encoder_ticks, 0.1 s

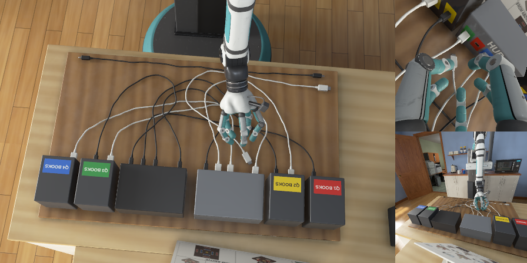R joints -12 62 112 0 -42 108, 643 129 82, 72 16 -68, 0 -97 -23, 48, tips 0 -32 146, 31 -10 146, 19 26 146, -19 26 146, -31 -10 147. Torso joints 852. Base. Camera 1075 31 1412, -31 -2 -95, -7 100 0
1907,2757,3319,2046,1574,3279,48,0,-32,146,31,-10,146,19,26,146,-19,26,146,-31,-10,147,852,0,0,2048

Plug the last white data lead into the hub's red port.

1948,2762,3291,1877,1601,3314,49,0,-33,146,31,-10,146,19,27,146,-19,26,146,-31,-10,147,852,0,0,2048
